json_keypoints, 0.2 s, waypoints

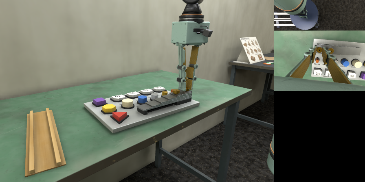R 275 -409 940, 0 0 -100, 99 -11 0, 27. Base. Camera 891 67 1153, -58 -76 -31, -79 61 0
{"arm": {"points": [275.1, -409.0, 1060.0, 251.8, -406.3, 940.1, 298.4, -411.3, 940.0]}, "base": [0.0, 0.0, 0.000]}

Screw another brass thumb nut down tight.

{"arm": {"points": [275.1, -409.0, 1059.1, 258.3, -404.8, 939.1, 291.9, -412.7, 939.1]}, "base": [0.1, 0.0, 0.000]}
